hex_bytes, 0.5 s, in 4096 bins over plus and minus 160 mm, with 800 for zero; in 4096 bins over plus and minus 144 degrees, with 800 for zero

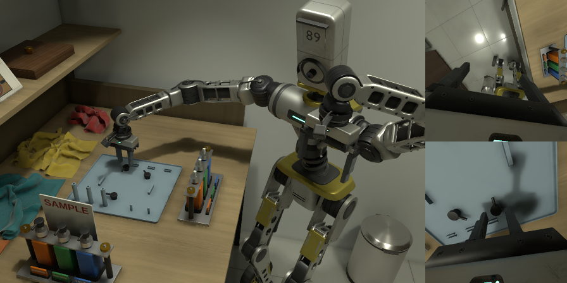R -317 929 1244, 0 100 0, -93 0 37, 38. L 277 533 723, 0 100 0, -67 0 74, 110. Base. Camera 977, 2 55 83, 100 -4 0

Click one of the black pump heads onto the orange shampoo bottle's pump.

80D7F892A7FF8027F8A7E800800800800800800000800800800
